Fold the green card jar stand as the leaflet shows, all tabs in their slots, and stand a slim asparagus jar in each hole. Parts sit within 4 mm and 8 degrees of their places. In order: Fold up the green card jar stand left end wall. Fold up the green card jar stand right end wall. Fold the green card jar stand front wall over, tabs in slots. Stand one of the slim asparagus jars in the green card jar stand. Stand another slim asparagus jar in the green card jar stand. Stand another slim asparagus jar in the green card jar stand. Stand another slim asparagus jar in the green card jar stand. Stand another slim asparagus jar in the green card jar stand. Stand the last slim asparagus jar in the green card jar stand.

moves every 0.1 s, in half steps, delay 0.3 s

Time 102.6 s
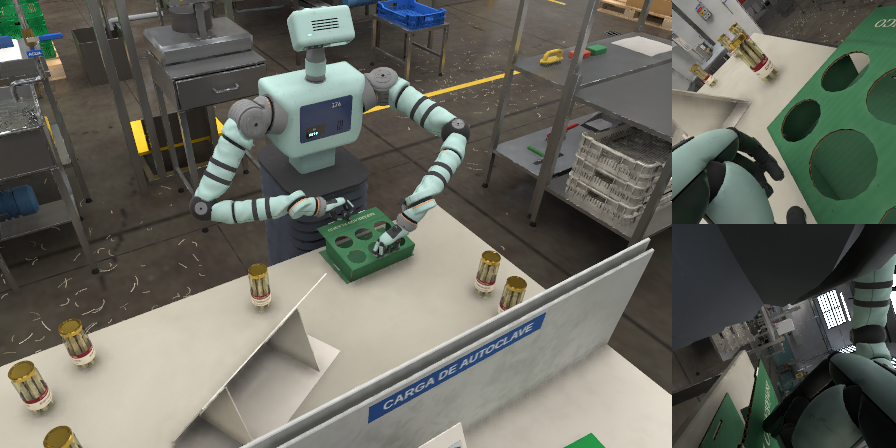C537 R510747584560580498568450554000t517537567i516533602m505537563e397724568 L537750542498600505585499553017t514481591i514440591m505463563e592681610

L501498503
Ri500499500
hold
Ri500499499 L500500504
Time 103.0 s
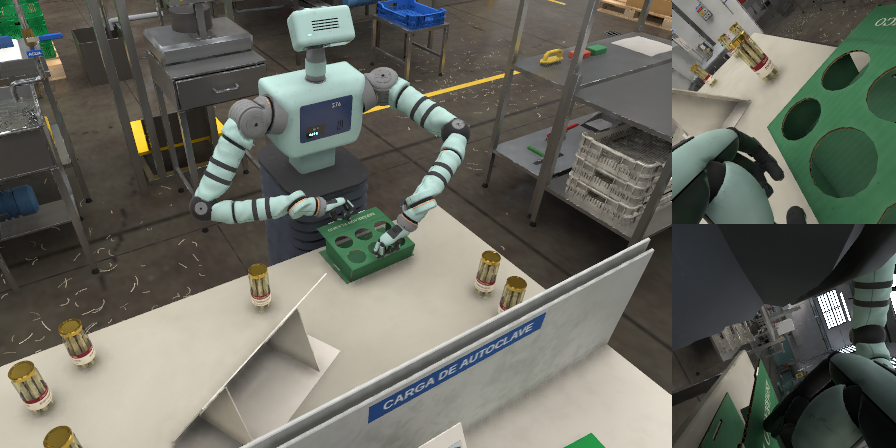C537 R510747584560580498568450554000t517537567i516534602m505537563e397724568 L537750542498600505585499553017t514481591i514440591m505463563e592682610

L499508506
L497514507
Ri500501500 L498514505
Ri499500500 L498512504e496504498
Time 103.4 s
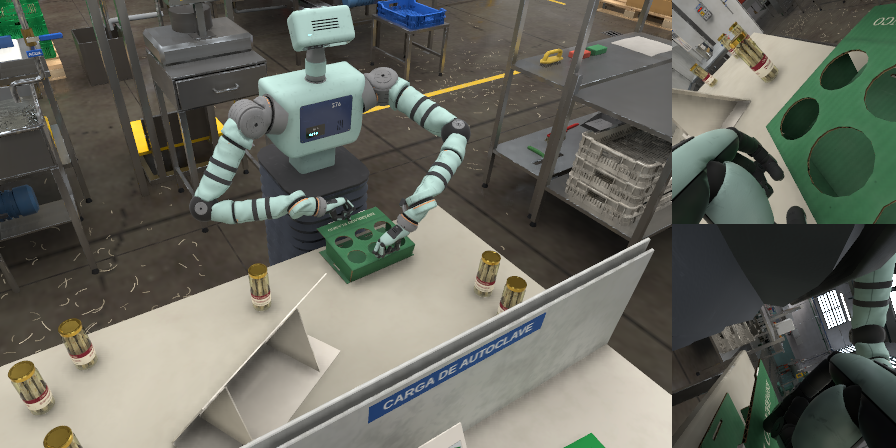C537 R510747584560580498568450554000t517537567i515534602m505537563e397724568 L537751543498600505585499553017t514481591i514440591m505463563e593682610

Ri500499500 L499512502
R498498504i500499500 L498512504i500500501
R498498505 L497510507500500500500
R498496505 L495510511t499500501i499499503
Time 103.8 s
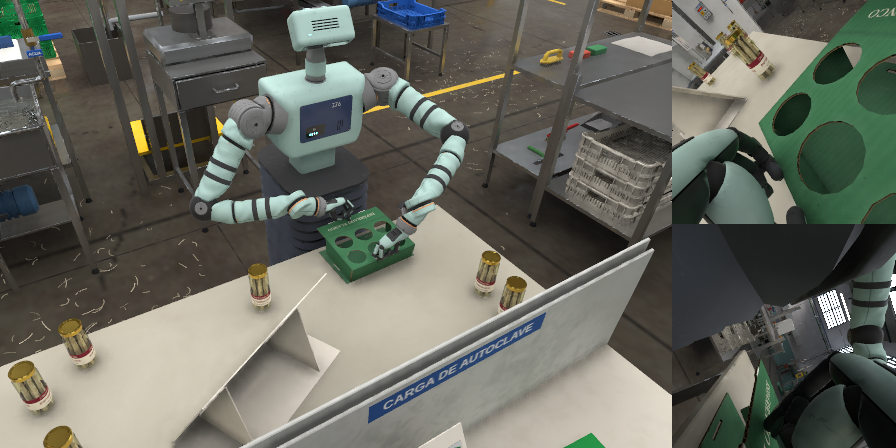C537 R510747584560580498568450554000t517537567i515535602m505537563e397724568 L537754543498600505585499553017t514481590i514441590m505463563e592683610

R497496507 L494510513
R496496509 L494510513
R496496509i500501500 L494510513
R496496509 L494510513
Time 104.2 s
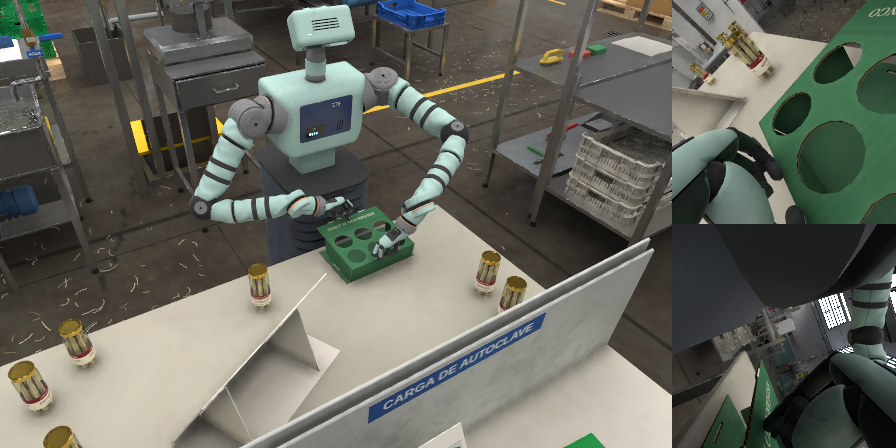C537 R510747585560580497568450554000t517537567i515535602m505537563e396724569 L537754544497600505585500553016t514481590i514441590m505463563e592683610

R496498509 L494510513i499498504
R497498507 L497512512t499501502
R495498506i500501501 L497512512
R495498506i499502502 L497512512501500498500i499497504
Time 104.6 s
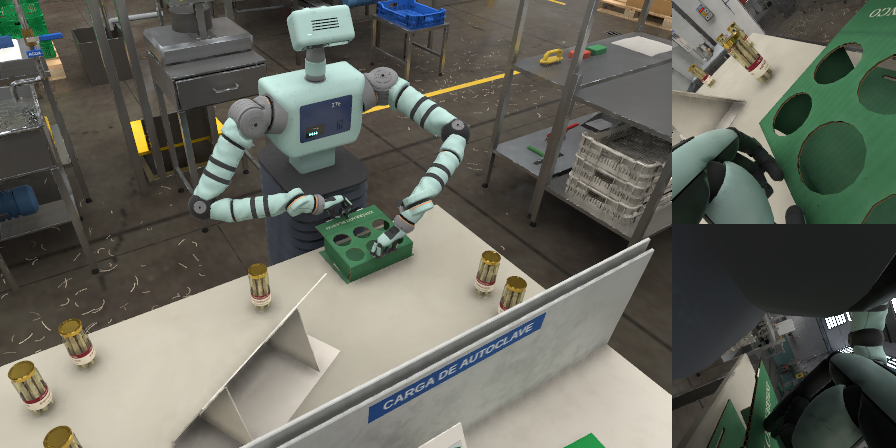C537 R509747587560580497568450554000t517537567i515535602m505537563e395724570 L535754545497600505585500553016t514481590i514441590m505463563e593683611

hold
Ri499502501 Li499496504
R502498501
Li499495504
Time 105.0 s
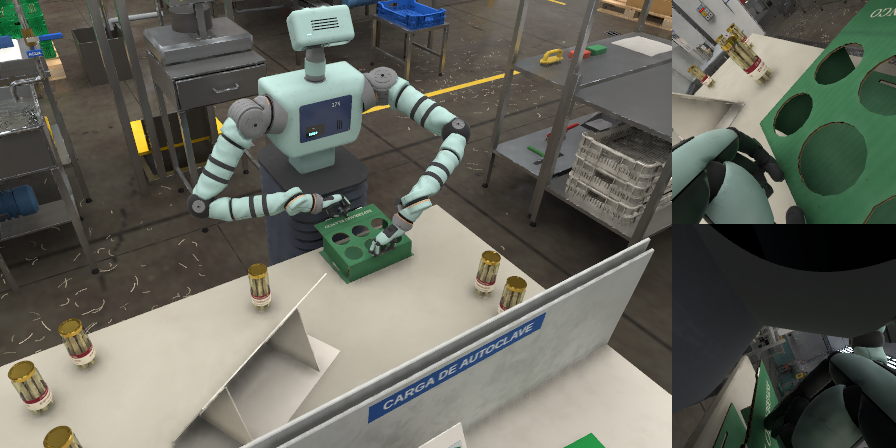C537 R508747589560580498568450554000t517537567i515538604m505537563e394724572 L534753547497600505585500553016t514481590i514442591m505463563e593682611

Ri500502501
hold
R502494501503494508500 L500516504i499494504
R502492501508488521500 L500518504
R502496501509488524500 L501522503
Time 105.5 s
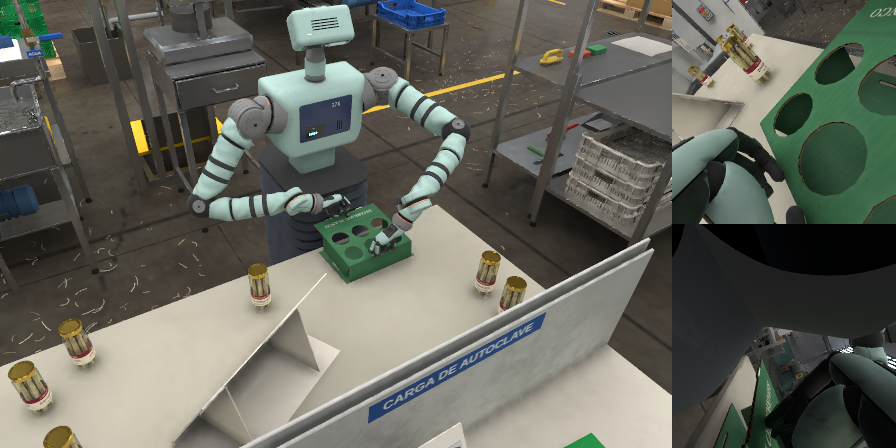C537 R508747589560580498568450554000t517537567i515539604m505537563e394724572 L534753547497600505585500553016t514481591i514442591m505463563e593682611

R503502499507490519500e526494466 L501524503i499493504
R500512500506492511500 L501524503
R500522500502496505500 Li498494504
R501526498496500500500
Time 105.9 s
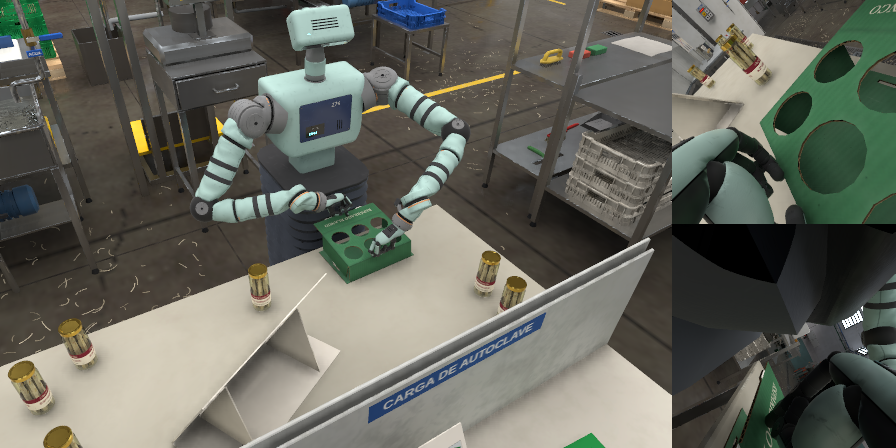C537 R508747589550586504570456556000t517537567i515540604m505537563e399723565 L534754547497600505585500553016t514480590i514441591m505463563e593683611

R502528495491500496500i499501500 Lt498502503
R504530491486500492500 Lt498502503i498493504
R506532487481500489500
R510530483479500488500i499502501e496512524
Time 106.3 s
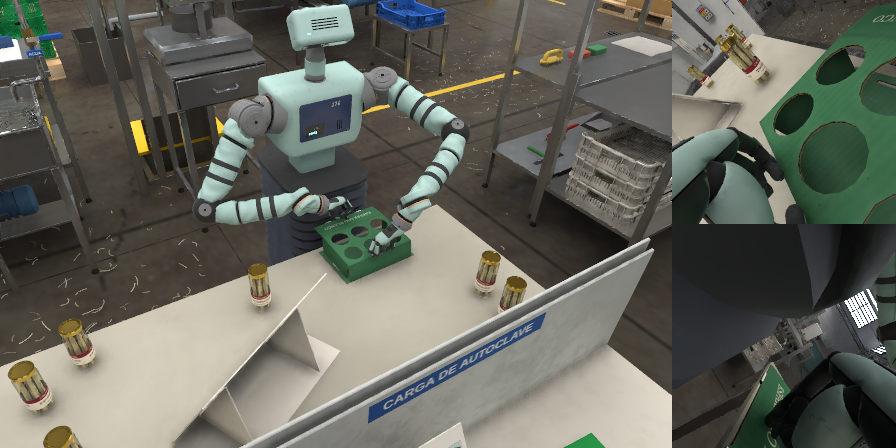C537 R508751590546589506570459558000t517537567i515540605m505537563e401723563 L534754547497600505585500553016t514480590i514441591m505463563e593683611

R512526479479500488500 Lt498503503
R513522475481502489500
R516518474483502490500
R514514478487500494500 Lt497503504
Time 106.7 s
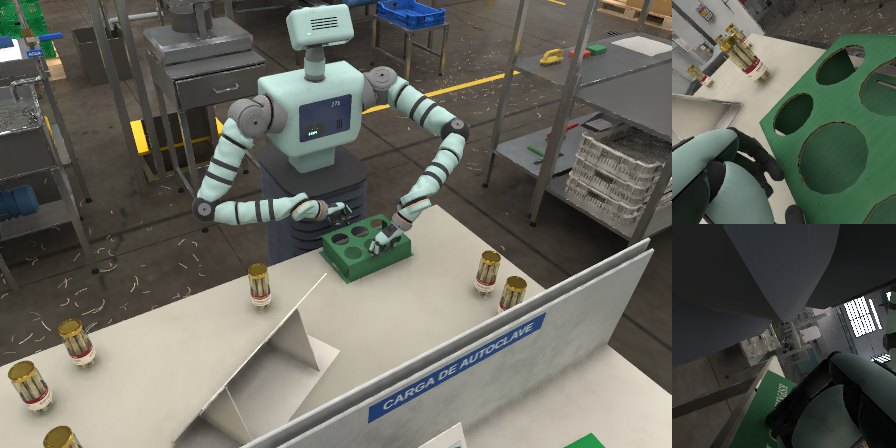C537 R509756588553585496567461564000t517537567i514540604m505537563e399725567 L534754547497600505585500553016t514480590i514441591m505463563e593683611

R508506486
Li498492505
Ri499500500
Lt497504504
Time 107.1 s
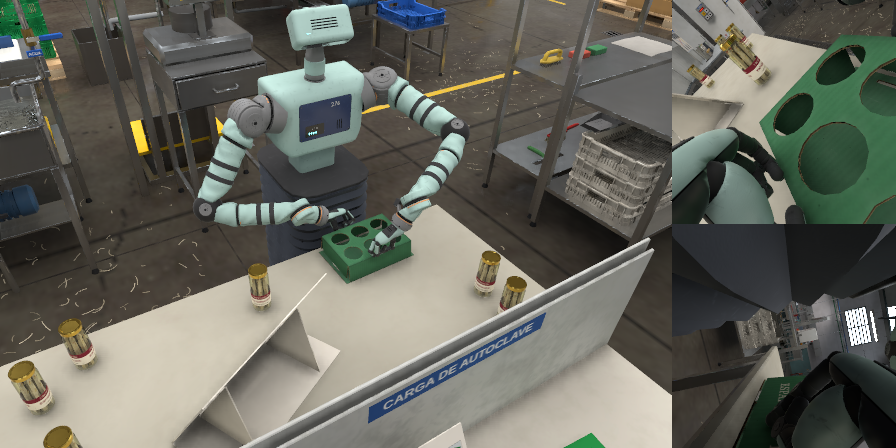C537 R511760584559579486564464568000t517537567i514541605m505537563e400726568 L534754547497600505584500553016t514480590i514441591m505463563e593683611

R502496495i500499500 L502524501
R502492496
R502490495 L503524499
R504492491 L503524497
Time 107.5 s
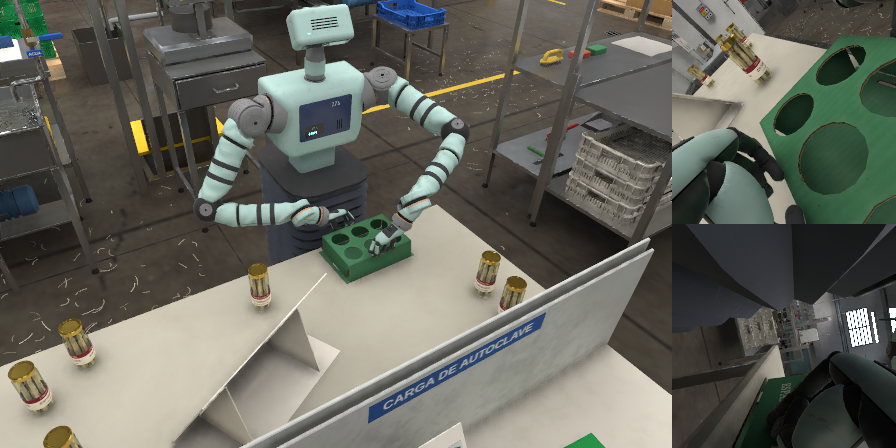C537 R511760584559579486564465568000t517537567i514541605m505537563e400726568 L534754547497600505584500554016t514480590i514441591m505463563e593683611

R508494488 L504526495t497505504i498491504
R508498486i500498499 L504526495
R506502487
R504506491 L501526503
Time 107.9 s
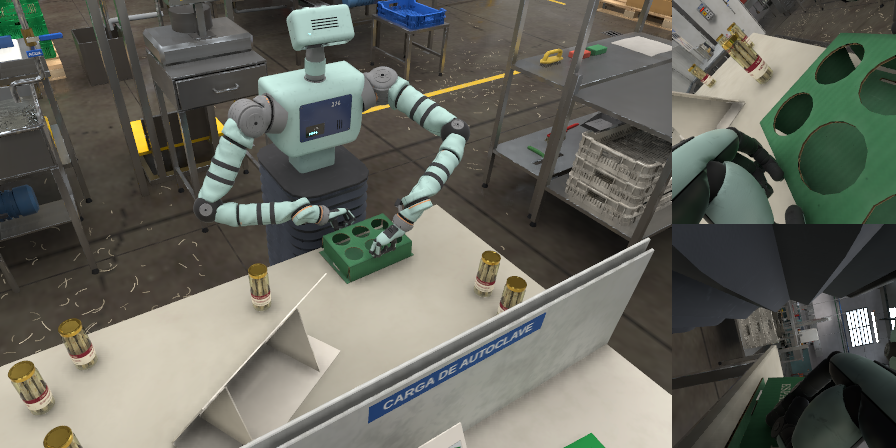C537 R511758583559579485564465568000t517537567i514541605m505537563e400726568 L535754546497600505584500554016t514480590i514441592m505463563e593683611

R502508495i500498499
R500508496i500497499 Lt497506505
R501506494
R503506493 Lt497507505
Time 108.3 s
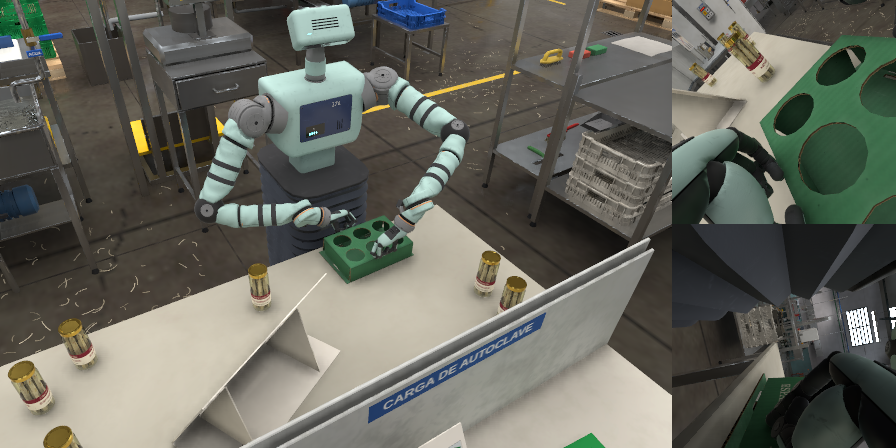C537 R512760582559579486564465568000t517537567i514541605m505537563e401725567 L536754545497600505584500554016t514480590i514440592m505463563e593683611

hold
R504504491i500497499
Lt497508504
R505504489 Lt498508504
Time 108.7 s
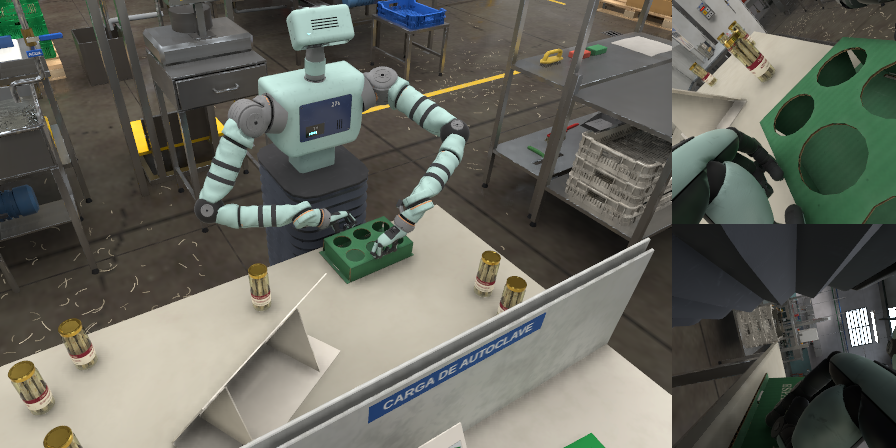C537 R512761582559579486564464568000t517537567i514541605m505537563e401725567 L536754545497600504584500554015t514480590i514440592m505463563e593683611

L497526507t498509504
R505506489i500498499
R505506489
R505506489 L498526510
R506504492 L498526510
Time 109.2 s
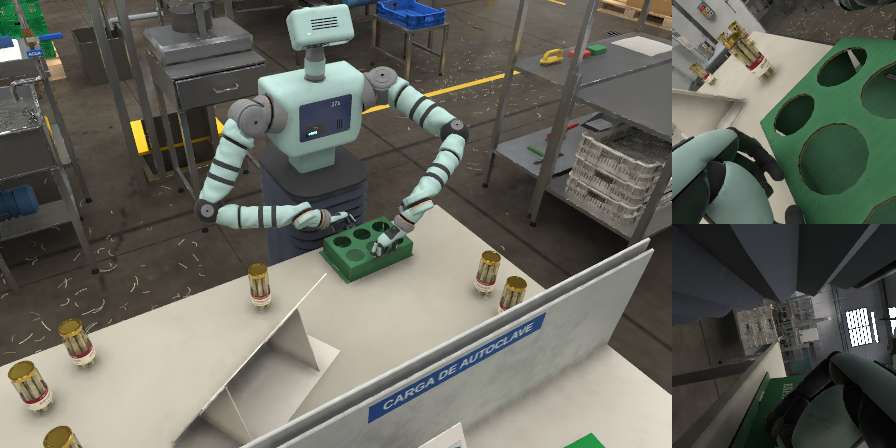C537 R512761582559579486564464568000t517537567i514540605m505537563e401725566 L536754545497600504584500554016t514480590i514440592m505463563e593683611

Ri500499500 Lt498509504i498491503
hold
Lt498510504
R504500491i500498499 Lt499506502i499497502
